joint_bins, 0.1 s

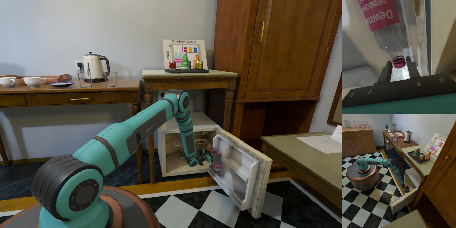R joints -3 74 85 40 -77 -11, 1065 -79 277, 81 -58 6, 58 82 4, 37. Base. Camera -82 -449 967, 77 55 -31, 58 -81 0

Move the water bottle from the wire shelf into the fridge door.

128 128 128 128 128 129 103 128 128 128
